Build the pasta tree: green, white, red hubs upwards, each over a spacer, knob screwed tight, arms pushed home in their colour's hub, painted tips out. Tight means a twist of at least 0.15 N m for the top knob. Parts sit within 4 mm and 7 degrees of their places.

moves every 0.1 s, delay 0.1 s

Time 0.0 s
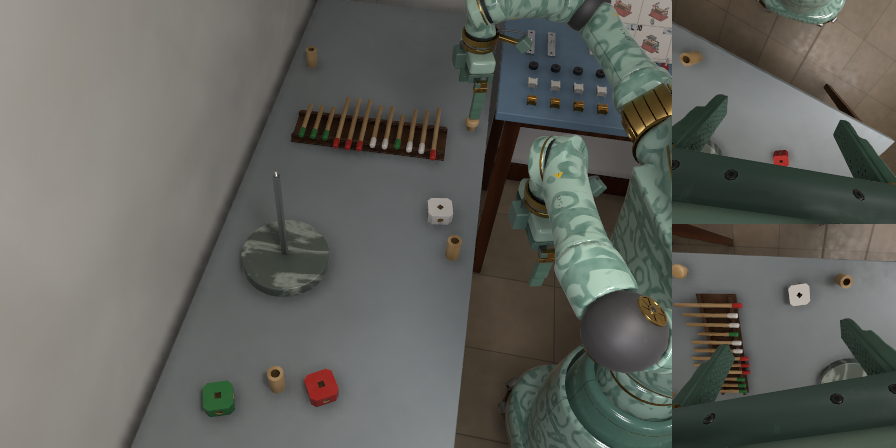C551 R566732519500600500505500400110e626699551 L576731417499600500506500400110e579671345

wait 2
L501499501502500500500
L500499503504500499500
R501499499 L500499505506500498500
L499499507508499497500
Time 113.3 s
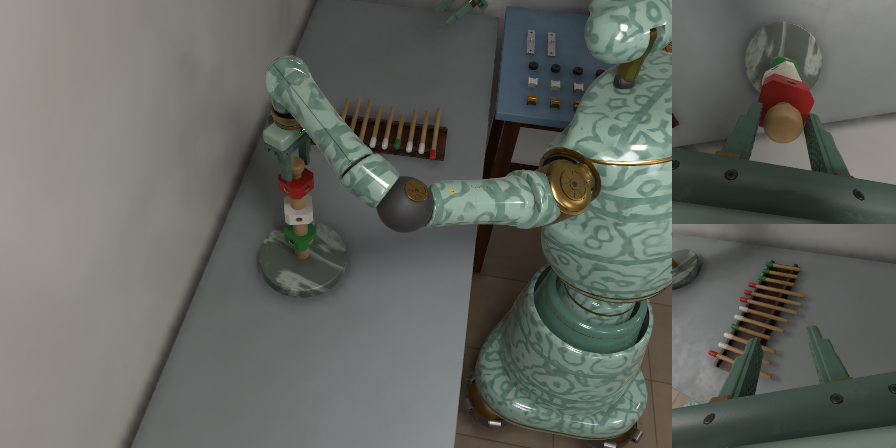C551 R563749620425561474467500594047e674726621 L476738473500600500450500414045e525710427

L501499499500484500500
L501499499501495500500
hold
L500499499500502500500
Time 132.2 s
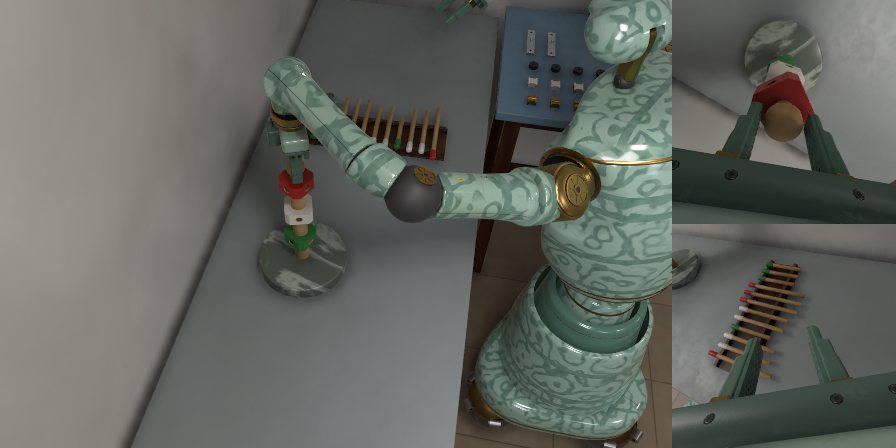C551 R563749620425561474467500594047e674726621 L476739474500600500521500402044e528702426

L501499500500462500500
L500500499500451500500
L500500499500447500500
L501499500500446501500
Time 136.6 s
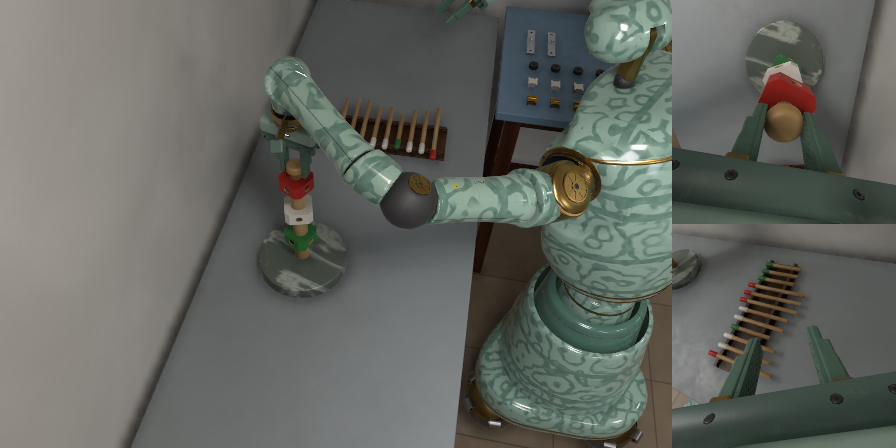C551 R563749620425561474467500594047e674726620 L476739474500600500415500553035e526706426

L501499499500554500500
L501500499500554500500
L501500499500554500500
L501499499500555500500
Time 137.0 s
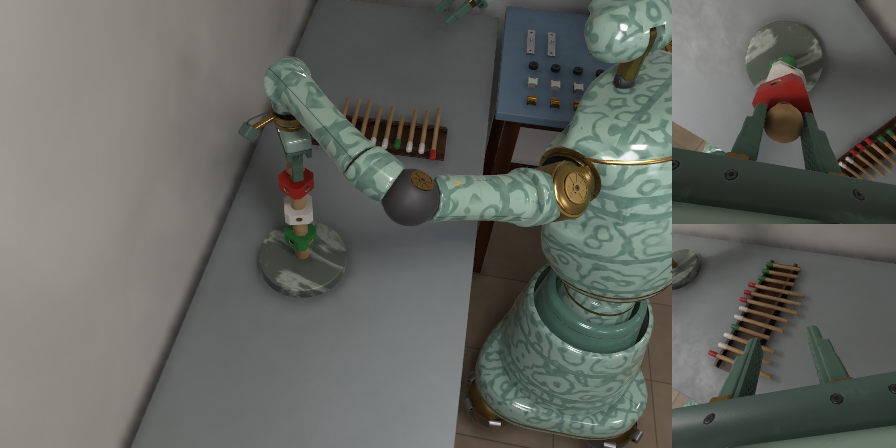C551 R563749620425561474467500594047e674726620 L476739474500600500481500598035e527704426

L501499499500555500500
L501499499500555500500
L501499499500555500500e500503499
L501500499500555500500
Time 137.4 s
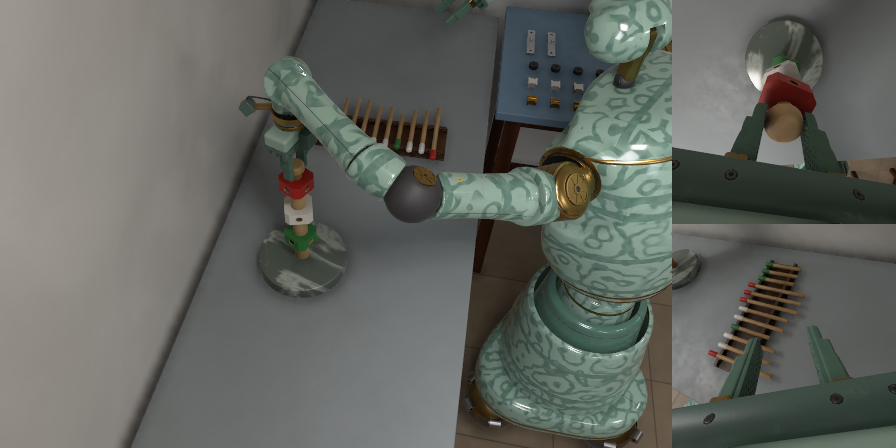C551 R563749620425561474467500594047e674726620 L476739474500600500560500580035e528702426

L500500499500555500500
L500500499500553500500e500502499
L500500499500544500500
L500500500500532500500
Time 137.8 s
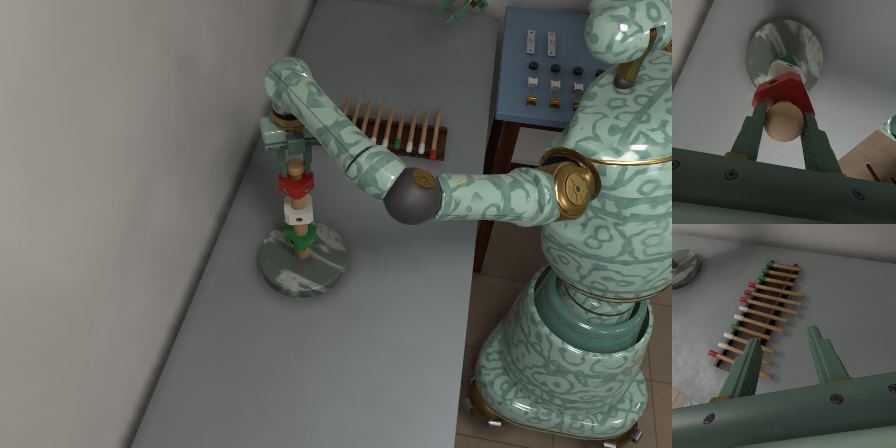C551 R563749620425561474467500594047e674726621 L476739473499600500599500514035e527703426

L500499500500517500500
L501499500500506500500
hold
hold
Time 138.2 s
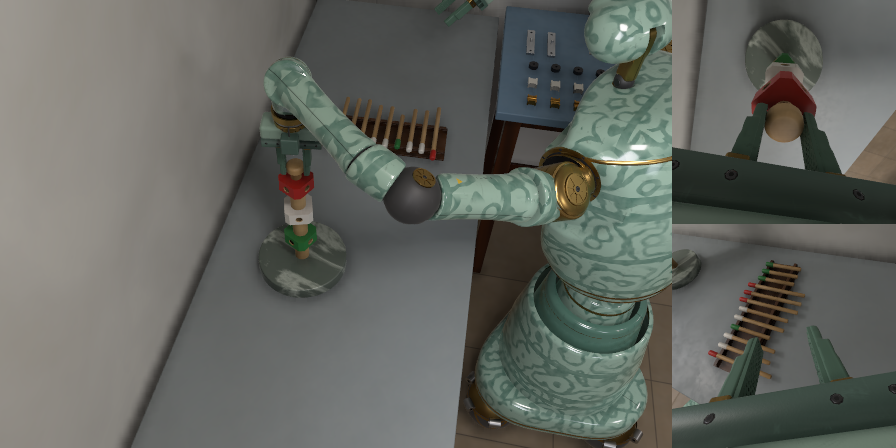C551 R563749620425561474467500594047e674726621 L476739474500600500600500492035e527703426

L500499499501507500490
L500499499501515500500
L500499500500524500500
L500499500500530501500e499502500
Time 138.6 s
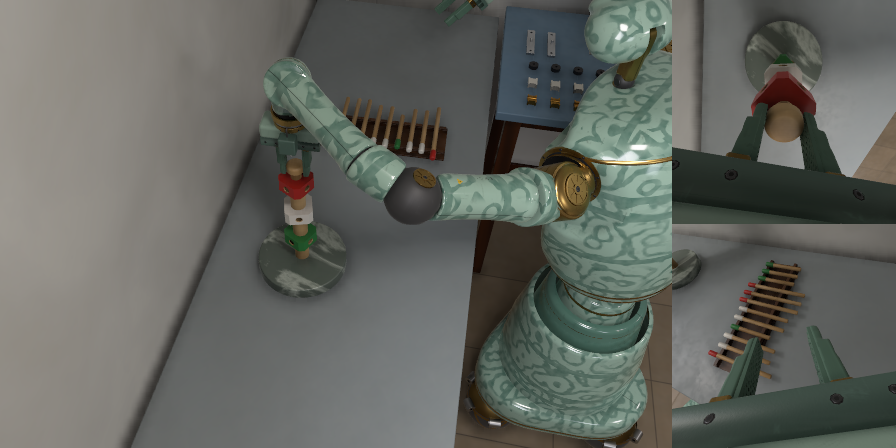C551 R563749620425561474467500594047e674726621 L476739474500600501598500478034e528703426

L500499500500527501500
L500499499500520500500
L501500499500511500500
L501500500
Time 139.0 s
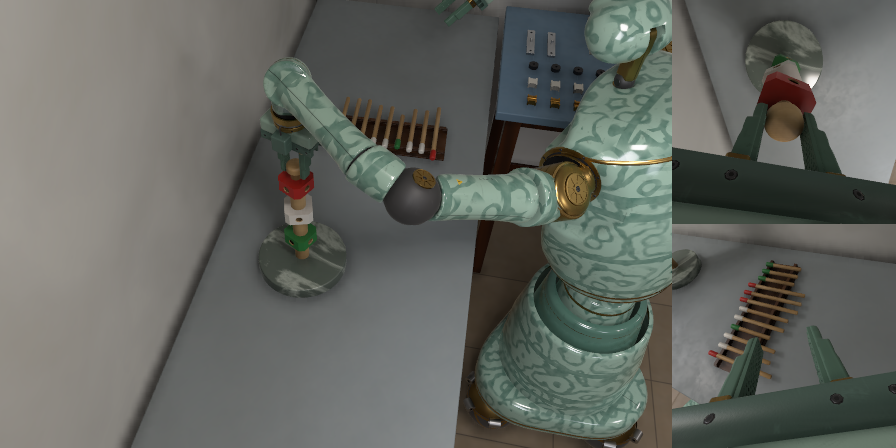C551 R563749620425561474467500594047e674726620 L476739473500600501585501447034e527703426

L501500500500502500500
hold
L501500500500502500516
hold
hold
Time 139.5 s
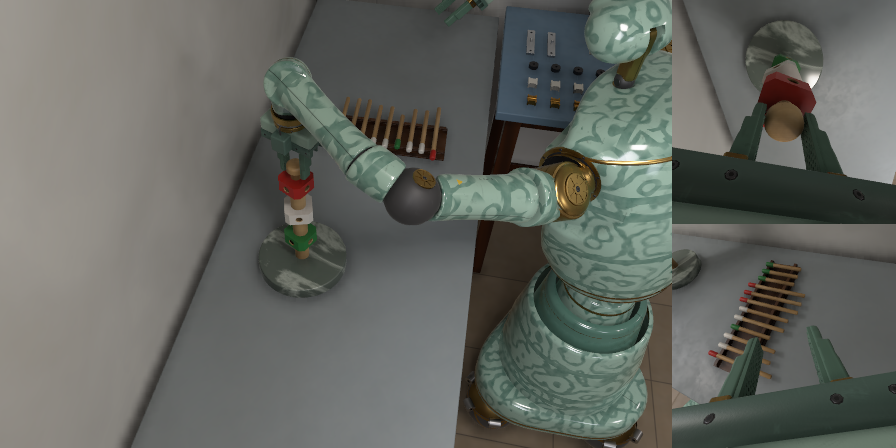C551 R563749620425561474467500594047e674726620 L476739474499600501584501446050e527703426

L501499499500500500500
R500499499500500500478 L500498499
R500501498499502499500 L500494500
R500504495498504497500 L501489500
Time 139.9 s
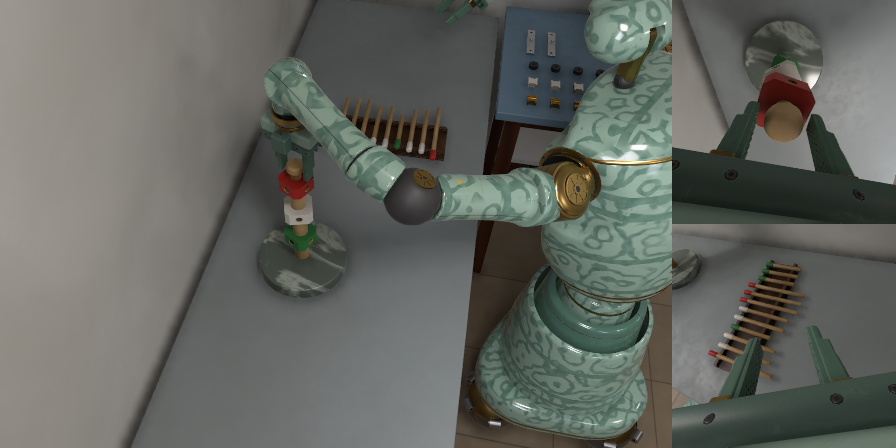C551 R563749620425561474467500594039e674726620 L476739473499600501584501445050e527703426

R499508491496507493500 L502479501
R497513487494511490500 L504471504500499500475
R496517483493516487500 L510475514501498500500
R496520480492519485500 L518486526502498500500
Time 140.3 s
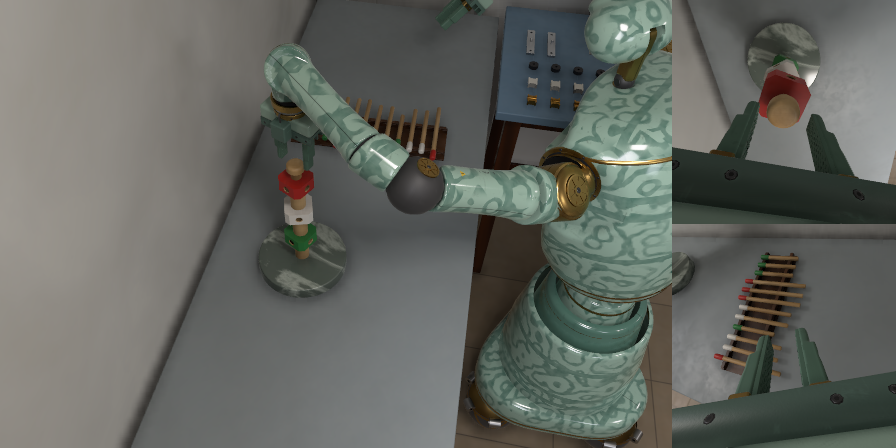C551 R562753616429567478478509597025e672724620 L477730474500600501584501446045e529698429

R496520479492520485500 L522502537503496499500
R496520479492521486500 L523514545504495499500
R495521478493522486500 L518521551505495499500
R495520478494523487500 L512524552505495499500
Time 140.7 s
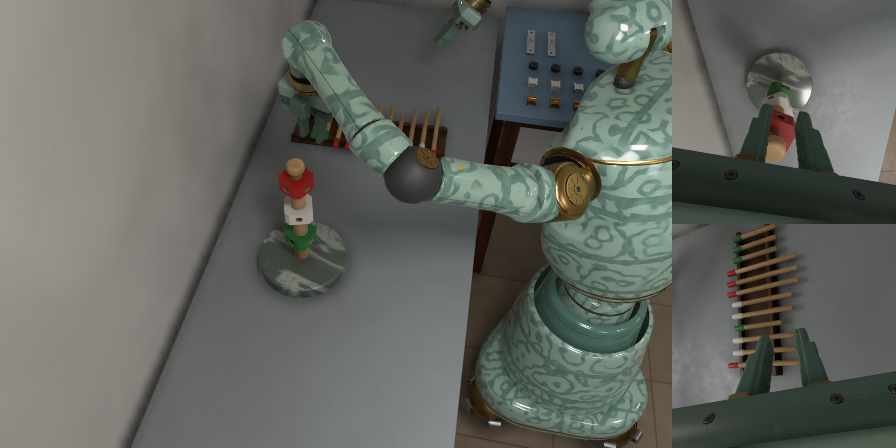C551 R560762607440579488511523597025e664720619 L486730490500600505587503450025e527698433

R496521478494524488500 L508527553505495498500
R496520479495524488500 L506529553505495498500
R496520479496524489500 L507533550505494499500
R496520479498525490500 L508536547505494499500
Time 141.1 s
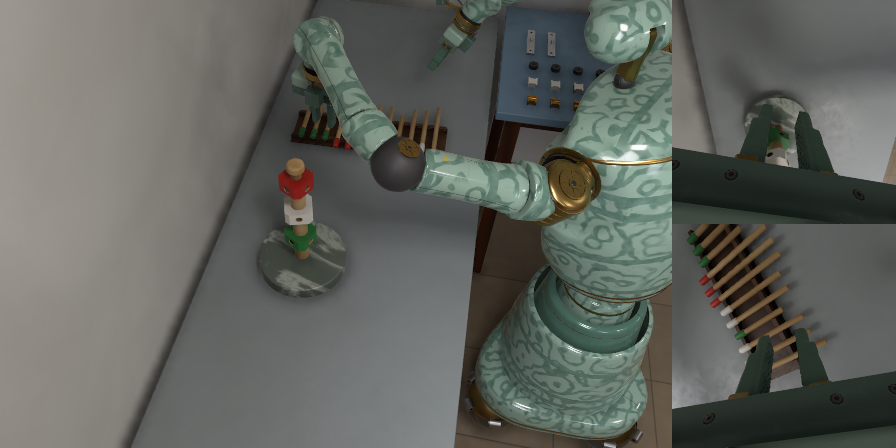C551 R557772598454589499549526583025e652717615 L490741514502599511590503457025e522705446

R497520478499526490500 L509539545506495499500
R497519478499526491500 L509540544506495499500
R496520478500526492500e466499479 L510541543505495498500
R496519478501525493500e467500477 L510541543505494498500
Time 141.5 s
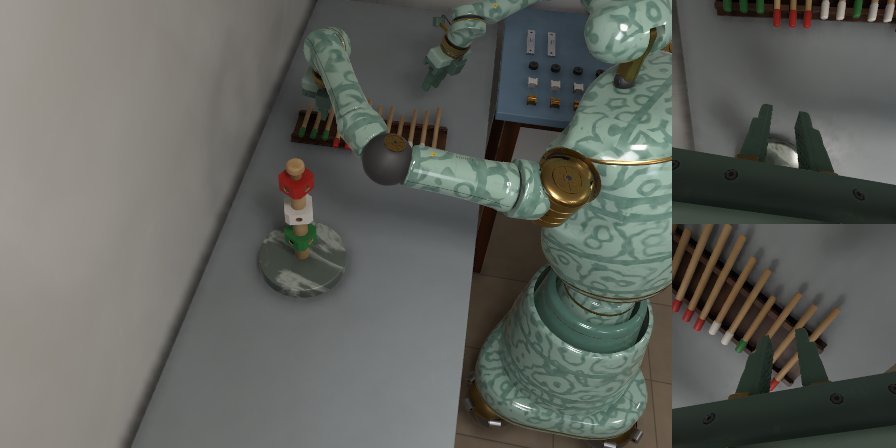C551 R555781588470595511580518557025e637716609 L493758534502598518594504465025e520714458

R496518478502526493500 L509541543505494499500
R497518478503526494500 L510540543505495499500
R497519478504526495500 L510541544505495498500
R497518479504525496500 L509541544505495498500
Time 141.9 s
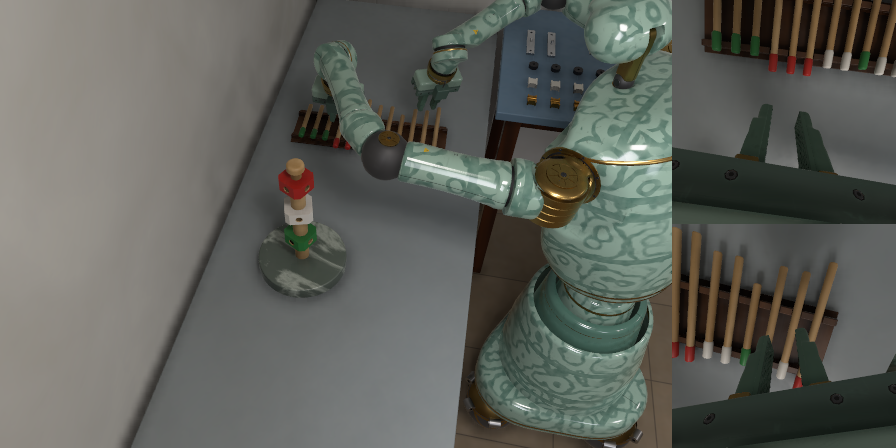C551 R553790579488597522597508521025e622717597 L498776553504597525596503473025e520725472

R497515482505521496500 L509539541505495499500
R498512485505517497500 L508535537504495499500
R499508489503512499500 L506526528503496499500
R499505494502507499500 L504516518502498500500
